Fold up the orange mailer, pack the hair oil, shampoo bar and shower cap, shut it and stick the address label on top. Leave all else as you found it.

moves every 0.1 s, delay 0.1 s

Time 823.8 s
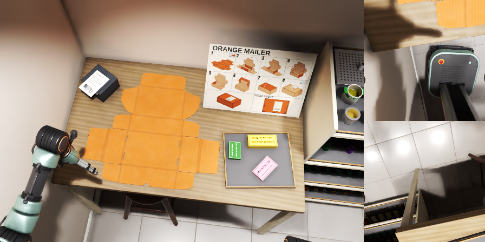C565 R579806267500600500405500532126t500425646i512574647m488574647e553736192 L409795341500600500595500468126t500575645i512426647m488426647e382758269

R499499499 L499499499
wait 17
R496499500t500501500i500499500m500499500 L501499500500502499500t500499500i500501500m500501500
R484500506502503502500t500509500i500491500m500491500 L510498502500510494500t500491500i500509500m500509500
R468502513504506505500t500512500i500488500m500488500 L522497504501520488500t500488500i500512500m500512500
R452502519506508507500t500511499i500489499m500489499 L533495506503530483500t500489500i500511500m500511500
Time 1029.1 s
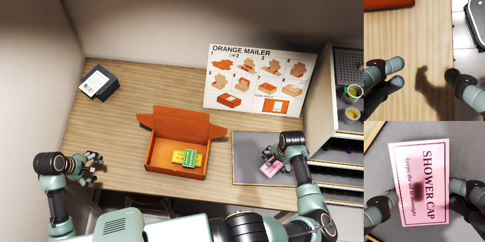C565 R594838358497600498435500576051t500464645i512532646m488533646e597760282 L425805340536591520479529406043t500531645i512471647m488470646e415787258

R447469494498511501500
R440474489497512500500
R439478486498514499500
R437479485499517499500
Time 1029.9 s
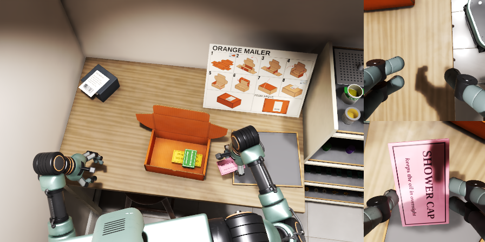C565 R547818351497600499476500597051t500464645i512532646m488533646e575778279 L425805340536591520479529406043t500531645i512471647m488470646e415787258

R442504522501524501500
R444513520499518500500
R448522516497512499500
R465529509
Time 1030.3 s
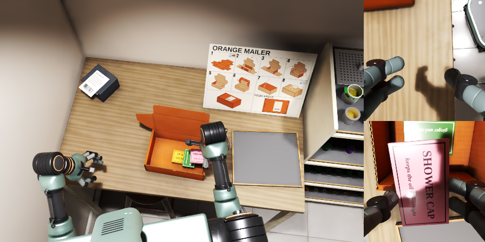C565 R521821360496600502512499599051t500464645i512532646m488533646e538786284 L424805340536591520479529406043t500531645i512471647m488470646e415787258

R484531504
R496524500
R500514499501500501500
R501505499
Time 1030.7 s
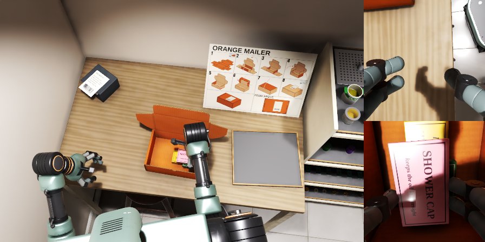C565 R511832362497600500516501599051t500464645i512532646m488533646e527785285 L424805340536591520479529407043t500531645i512471647m488470646e415787258

hold
hold
hold
hold
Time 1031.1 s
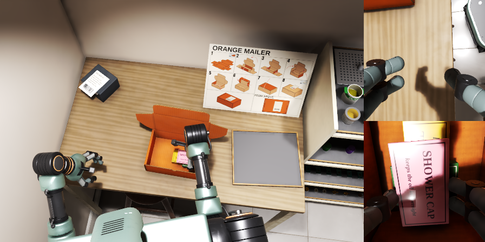C565 R511834362496600500516500599051t500464645i512532646m488533646e528785284 L424805340536591520479529406043t500531645i512471647m488470646e415787258

hold
R501499499
R502500499
hold
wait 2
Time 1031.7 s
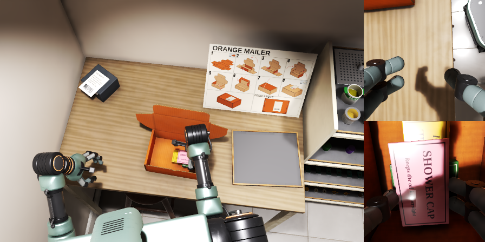C565 R512834362496600500516500599051t500464645i512532646m488533646e528785284 L424805340536591520479529406043t500531645i512471647m488470646e415787258

R500499500t500506499i500494499m500498499
R500500501t500501500i500499500m500499500
R500500501t500499500i500501500m500501500
Rt500497500i500503500m500503500
Rt500497500i500504500m500505500
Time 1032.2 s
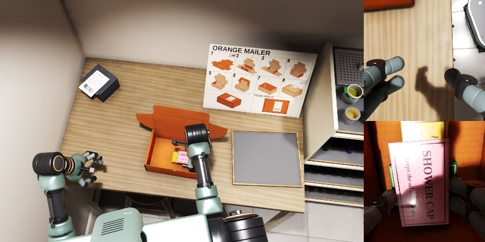C565 R512834363496600500516500599054t500462646i512533647m488533646e528785285 L424805340536591520479529406043t500531645i512471647m488470646e415787258

R500497499t500493500i500508500m500509501
R502481498i500509500m500511501
R509466496m500507500
R529467495505501499500m500502500
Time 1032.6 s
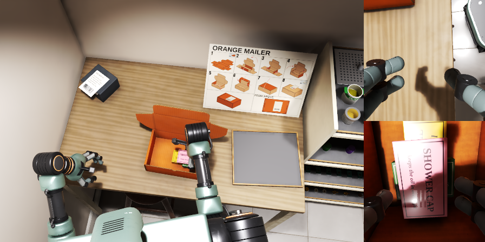C565 R513829362496600500516500599069t500456646i512541647m488543647e528785285 L424805340536591520479529406043t500531645i512471647m488470646e415787258

R549476495510501498500
R561489496515501498500
R562498498517500498500
R547497495516497501500
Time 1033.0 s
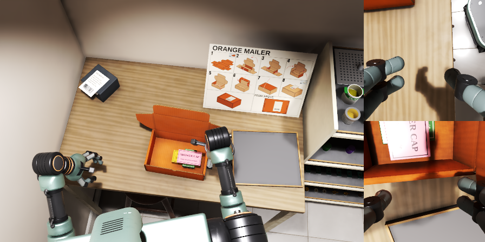C565 R533821362499598517518483597071t500455645i512544647m488544647e548786279 L424805340536591520479529407043t500531645i512471647m488470646e415787258

R526492490513493504500
R514489487511492506500
R512489487511492506500
R510489485510492507500
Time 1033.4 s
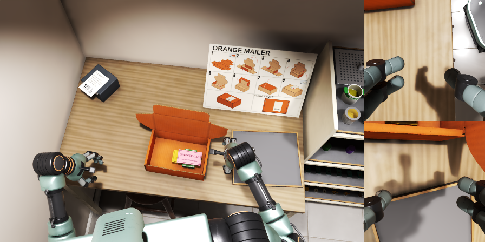C565 R545818358491593535510466593071t500455645i512544647m488544647e581775267 L425805340536591520479529406043t500531645i512471647m488470646e415787258

R496488477505490511500
R480486469500489515500
R472485465498489516500
R470486464495491516500
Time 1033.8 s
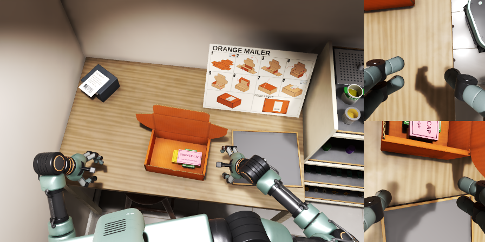C565 R541813348470588538503462592071t500455645i512544647m488544647e607748266 L425805340536591520479529406043t500531645i512471647m488470646e415786258

R473489469494493513500
R484493482496496508500
hold
hold
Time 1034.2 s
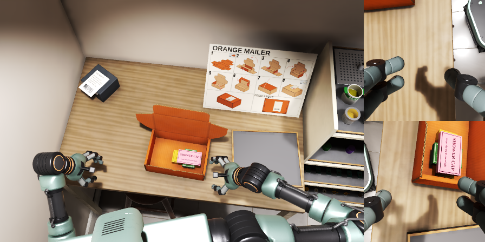C565 R532809337454584529501468595071t500455645i512544647m488544647e615728275 L425805340536591520479529406043t500531645i512471647m488470646e415786258

hold
R500499499 B499501494
B496503480
B493506464
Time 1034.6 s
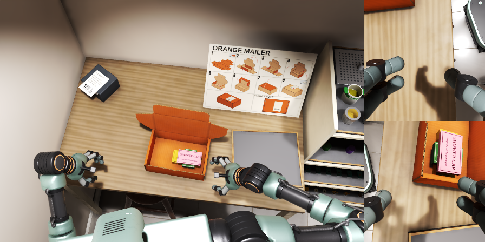C565 R533809337454584529502468595071t500455645i512544647m488544647e616727274 L426805341536591520478529407043t500531645i512471647m488470646e415786258

B490509449
B489510439
B488511434
B488511433
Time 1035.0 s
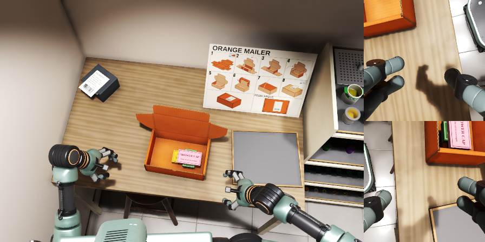C565 R544809322459584536517468593071t500455645i512544647m488544647e616727252 L439805343539591514464529411043t500531645i512471647m488470646e415787263

B489510439
B491509450
B494506466
B497503482
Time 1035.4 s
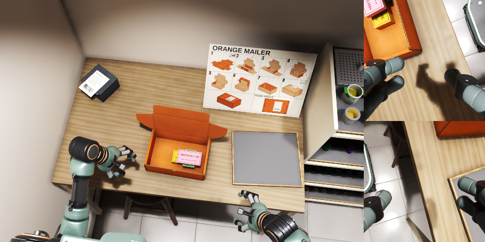C565 R553809306466584543532468589071t500455645i512544647m488544647e612727222 L453805344540591507450529419043t500531645i512471647m488470646e416786270

hold
hold
hold
hold
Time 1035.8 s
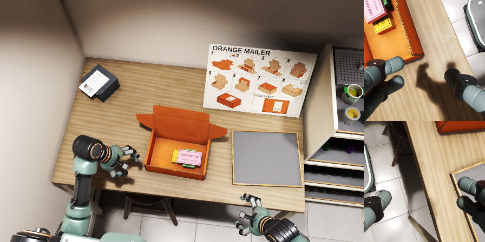C565 R554809305467584543534468588071t500455645i512544647m488544647e611727217 L455805345540591506448529420043t500531645i512471647m488470646e417786271

hold
hold
hold
hold
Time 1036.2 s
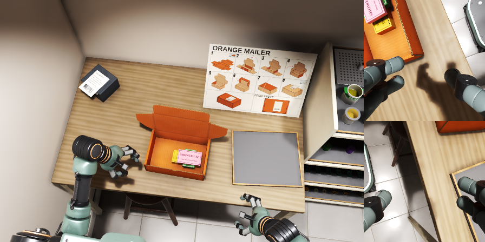C565 R554809304467584543534468588071t500455645i512544647m488544647e611727217 L455805344541591507448529420043t500531645i512471647m488470646e417787271

R517502511499504497500t500506500i500494500m500494500 L503510516493489499500
R535504523498509495500t500512500i500488500m500488500 L508520533486477497500
R544504532496512496500t500512500i500488500m500488500 L511527545481469497500
R546504538494512498500t500511500i500489500m500489500 L511530549479466498500
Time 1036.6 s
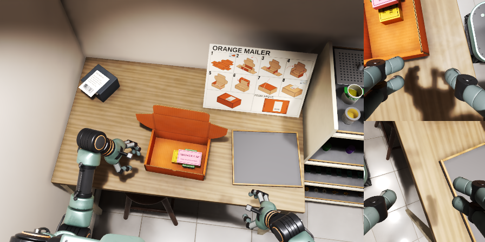C565 R564810311474586544540468586056t500463646i512536647m488536647e609733216 L457811354542591503468518407043t500531645i512471647m488470646e418785277

R531501540492508504500t500507499i500495499m500494499 L509525541483471499500
R512496541492504510500t500502500i500498500m500498500 L507518530488477499500
R498491540493501513500t500505499i500496499m500495499 L505514522491482499500
R484484542494496515500t500515496i500489497m500488497 L505514514494488500500
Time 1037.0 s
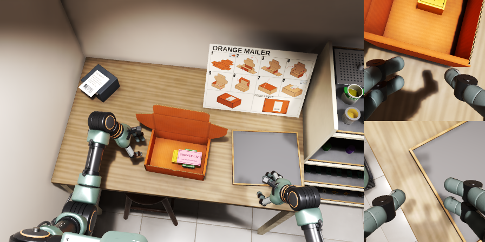C565 R575810329470588536551483584041t500471645i512529646m488529647e596758225 L461821370544590497507494400043t500531645i512471647m488470646e422780293

R470476545496491518500t500501500i500499500m500499500 L507515504
R460469545498487518500i500502501 L505516499
R458465540500485516500 L501515498
R456460538501485515500 L499510499
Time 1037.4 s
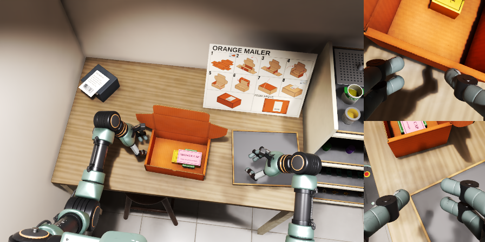C565 R562800347444579525540500592035t500474645i512526646m488526646e582772253 L464827373544590497514490401043t500531645i512471647m488470646e424779296

R458459537502486514500 L499509498500500500500
R462459538503488512500 L499509498
R463458540504491511500
R468460544503495507500
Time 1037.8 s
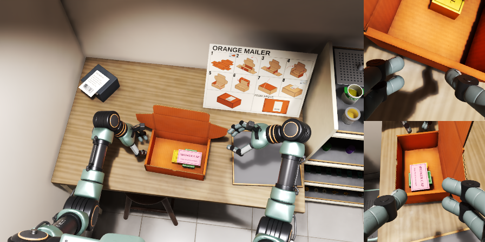C565 R544782363425565514520502598037t500473645i512527646m488527646e569768279 L464827373545589496514489402044t500531645i512471647m488470646e424778297

R474463548
R472479539 Lt500500502
R469502522
R477510510500501499500 Lt500499502
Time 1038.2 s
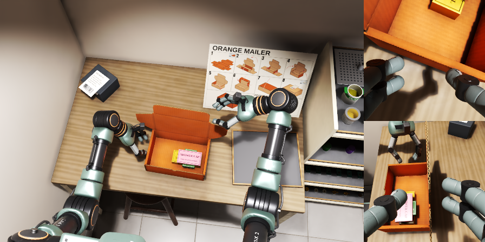C565 R530771380422561512517502599037t500473645i512527646m488527646e559756298 L463827373545589496514489402044t500532645i512471647m488470646e424778297

hold
hold
hold
hold
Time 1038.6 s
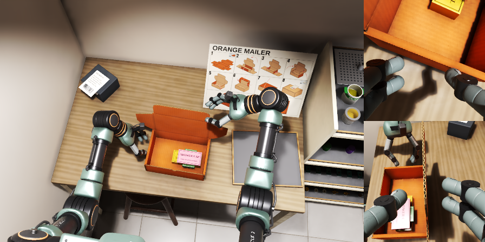C565 R527773382422562513517501598037t500473645i512527646m488527646e555757299 L463827373545589496514489402043t500531646i512471647m488470646e424778297

hold
R500500501
R500500502
hold
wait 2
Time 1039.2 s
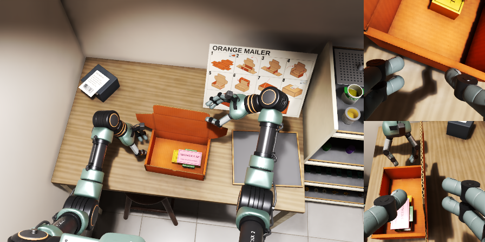C565 R527773382422562513518501598037t500473645i512527646m488527646e555756300 L463827373545589496514489402044t500531646i512471647m488470646e424778297

R494505499501500500500t500504500i500496500m500495500
R488510498503499500500
R485512497503499500500t500504500i500496500
R486511497503500499500t500504500i500496500m500495500
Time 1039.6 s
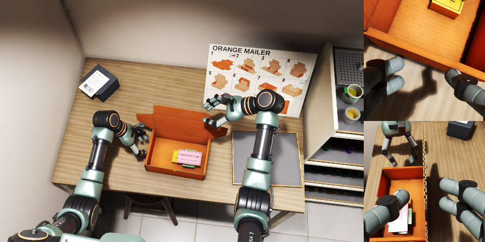C565 R523776382422561514517499599030t500476645i512524646m488523646e553758299 L463827373545589496514489402044t500531646i512471647m488470646e424778297

R492506499502500499500t500504500i500496500 Lt500499500
Rt500504500i500496500m500495500
Rt500504500i500496500m500495500
R500500500t500504500i500496500m500495500
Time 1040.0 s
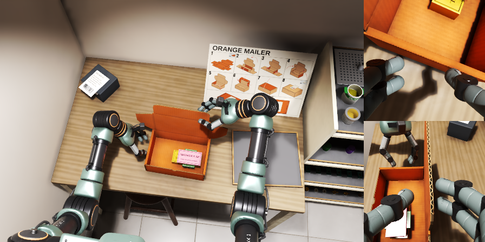C565 R521778381423562515517497599021t500481645i512519646m488518646e550761297 L463827373545589496514489402043t500531645i512471647m488470646e424778297

Rt500504500i500496500m500495500
Rt500504500i500496500m500495500
Rt500504500i500496500m500495500
Rt500504500i500496500m500495500
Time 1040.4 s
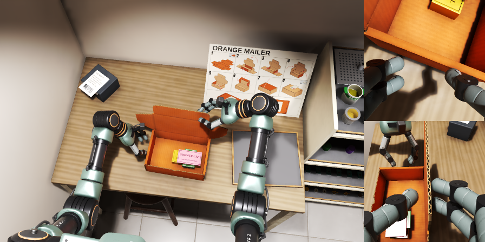C565 R521778381423562515517497599011t500485645i512515646m488513647e550761297 L464827373545589496514489402044t500531645i512471647m488470646e424778297

Rt500504500i500496500m500495500 Lt500500501
R500500499502500500500t500504500i500496500m500495500
R499501493513498498500t500504501i500496501m500495500
R498502487524497495500t500504500i500496500m500499499
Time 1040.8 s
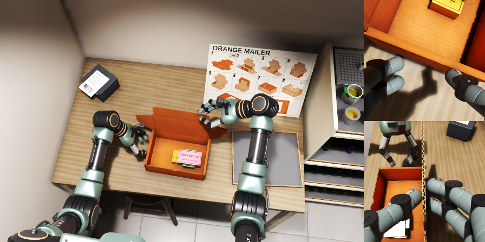C565 R521778381423561517516493598002t500490645i512510646m488508647e550761296 L463827373545589496514489402044t500531645i512471647m488470646e424778297

R497505483531496494500t500499500i500495500m500500499
R496508481534495493500t500504498i500495498m500495498 Lt500499502
R496511483534495492500t500509496i500491496m500492497
R497514485535496491500t500514494i500488494m500489496
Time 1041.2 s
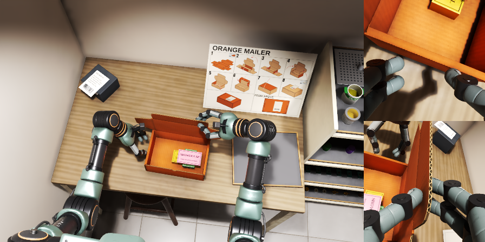C565 R519780374427555540507448585000t500491645i512511648m488505646e549774281 L463827373545589496514489402043t500531646i512471647m488470646e424778297

R498518487534496491500t500512494i500486493m500492496
R498522490533496490500t500510495i500483493
R499527493533496489500i500483493m500491496 Lt500501501
R500529496533497488500i500481492 Lt500502501
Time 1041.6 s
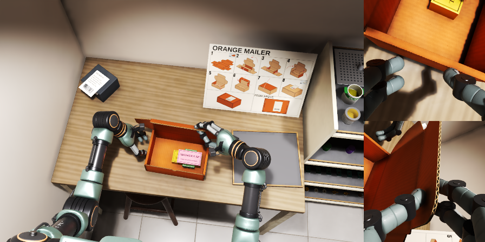C565 R518784369430538560494412548000t500494644i512514648m488506646e547783261 L463827372545589496514489402042t500529646i512471647m488470646e424778297

R500527500531498488500
R501525501531498488500i500486494m500488495
R501522503529498488500 Lt500502500
R501521505528499488500
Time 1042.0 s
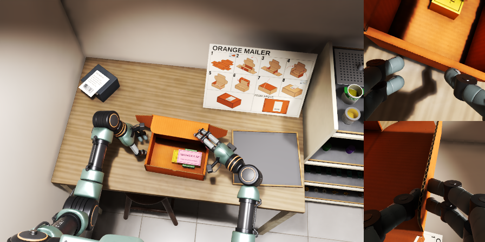C565 R518793368432518571477403503000t500493645i512510646m488507646e545786250 L463827373545589496514489402043t500531646i512471647m488470646e424778297

R502520507528499488500i500489495
R502519509527500489500
R502518511527500489500
R502517512528500489500
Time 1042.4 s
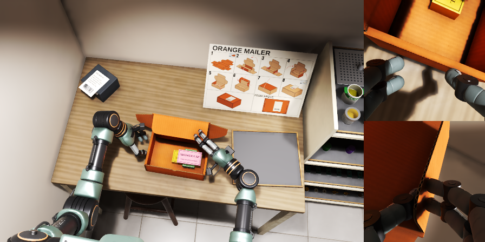C565 R519799371433498574463415463000t500492645i512509646m488507646e543786251 L463827373545589496514489402044t500531645i512471647m488470646e424778297

R502515512526501490500
R501511509517501494500
R501507504 Lt500501502
hold
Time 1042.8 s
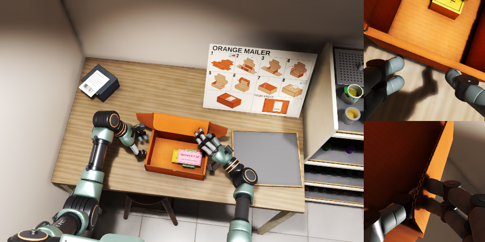C565 R520802375432481571455435439000t500492645i512509646m488506646e544784262 L464827373545589496514489402044t500531645i512471647m488470646e424778297

hold
R500500500500500500500
hold
hold
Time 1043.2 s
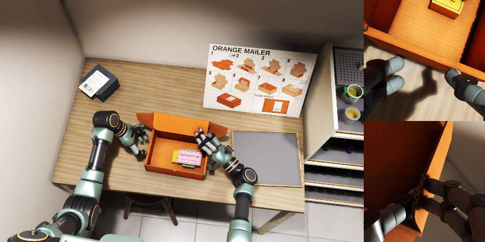C565 R519801375432480570455435438000t500491645i512509646m488505646e544783262 L463827373545589496514489402043t500531646i512471647m488470646e424778297

hold
R500500500500500500500
Lt500501501
hold
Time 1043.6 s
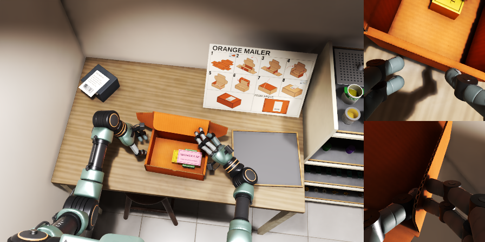C565 R519801375432479570455436438000t500491645i512509646m488505645e544783262 L463827373545589496514489402044t500531646i512471647m488470646e424778297

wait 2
Rt500506497i500495498m500495498 Lt500499500i500501500m500501500
Rt500501500i500499500m500499500 Lt500491498i500506499m500506499
Rt500499500i500501500m500501500 Lt500480494i500515496m500515496
Rt500497500i500503500m500503500 Lt500470488i500522493m500522493
Rt500496500i500503500m500504500 Lt500473490i500520494m500520494
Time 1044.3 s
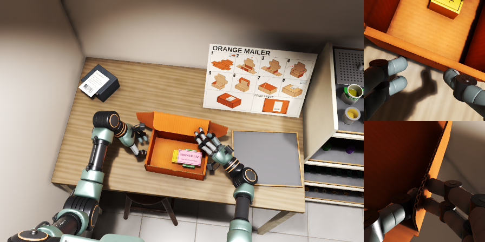C565 R520801375432479570455436438001t500490646i512511647m488506646e544783262 L463828372545589496514488402031t500525644i512477645m488476645e424778297

Rt500492500i500507500m500510500 Lt500513506i500491504m500491504
Rt500486500i500515499m500519500
Ri500516499m500519500
Ri500513499m500510501
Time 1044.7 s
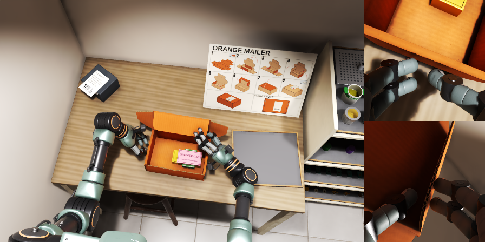C565 R520802376432480570455435438020t500481646i512520647m488516646e544784262 L464830372544590497514490401020t500518644i512481646m488481645e424779296

Ri500507499m500502500 Lt500503500
Li500499500
Rt500504499i500498500m500498499 Lt500502500
Rt500509498i500492500m500495499
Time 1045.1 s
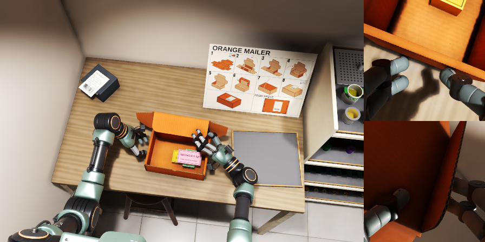C565 R520802376432480570455435438038t500475646i512534646m488526646e544784262 L463830372544590497514490401033t500525645i512476647m488475647e424779296

Rt500514496i500487499m500491498 Lt500502500
Rt500513495i500486498m500491497
Rt500491502i500493501m500503501
R501501497497500501500 Lt500499500
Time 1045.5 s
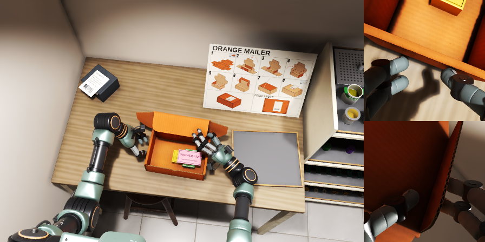C565 R519802376432480570455435438018t500488642i512528646m488519644e544784262 L463830372544590497514490401034t500527645i512475647m488475647e424779295

R503503492493499504500i500496501 Lt500499500
R504504489492498507500t500495501m500503501
R504501488492498508500i500495499
R509499483493498508500
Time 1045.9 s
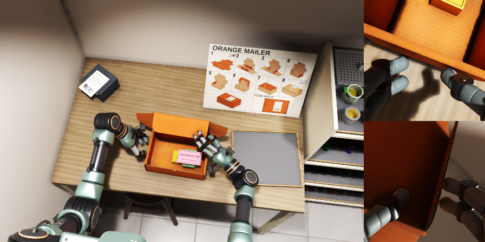C565 R520803373432482571460428443033t500475645i512526648m488524646e545784259 L463830372544590497514490401034t500526645i512475647m488475647e424779295

R519501473492498509500
R523501473489493509500i500496499 L499492499
R521497485483483509500i500498499 L498478499
R517494497476477508500i500501500 L490469502501503500500
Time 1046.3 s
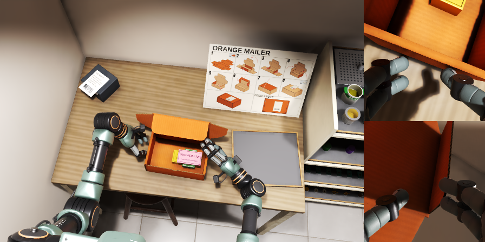C565 R527803364430483570473416453033t500474645i512523647m488525647e550785251 L463829372544590497514490401034t500526645i512475647m488475647e424779296

R516494500469476507500i500502500 L477467507502510499500
R515494500464479504500i500502500 L468463514503516497500
R514494499462483500500i500502500 L467455520504519497500
R514493499460486497500 L475449528506517497500
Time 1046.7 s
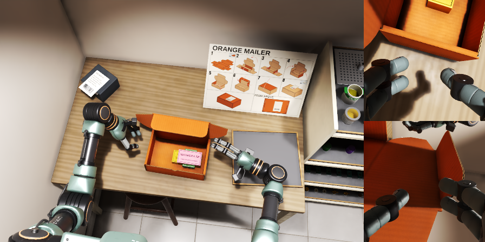C565 R534802363412501547492401487033t500474645i512524647m488525647e561780262 L455815375545589494501493400034t500526645i512475647m488475647e417776301

R514493499458491494500 L490449536507511497500
R514493500457496491500 L506461535505505498500
R513493500459500489500 L519482524
R511493500460505487500 L519497512500500501500
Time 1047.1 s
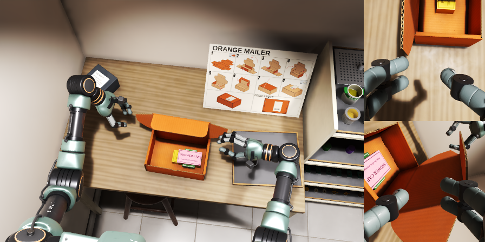C565 R540800363408531525483412545034t500474645i512525647m488525647e567773273 L450795390547588493483502401034t500526645i512475647m488475647e415764316

R510492500461509485500 L510500504
R509492501463513484500
R508492502465517482500
R507492503469521481500
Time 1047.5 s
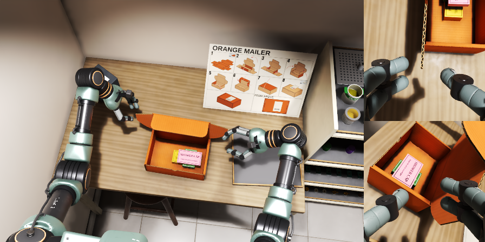C565 R545798363420559509477456587034t500474645i512525647m488525647e567768282 L455795393546588493483501401034t500526645i512475647m488475647e419761320

R507492504473525480500
R507491511480525480500
R505489523491522481500
R497492530497515486500
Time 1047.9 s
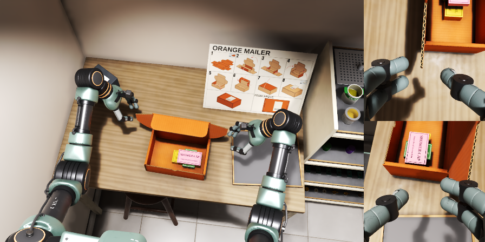C565 R549796366443582505504497600034t500474645i512525647m488525647e562765288 L455795393546588493483501401034t500526645i512475647m488475647e419761319

R487498528
R485501520499500499500
R492501508
hold
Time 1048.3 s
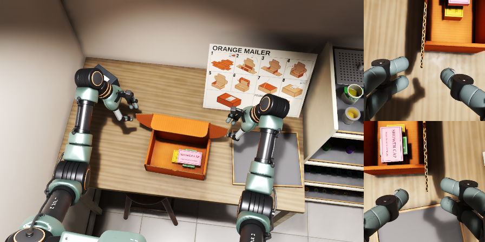C565 R546795378454589508516500599034t500474645i512525647m488525647e555760297 L455795393546588493483501401034t500526645i512475647m488475647e419761319

hold
hold
R500499499
R499501500t500504500i500496500m500496500 L501501499t500496500i500505500m500505500
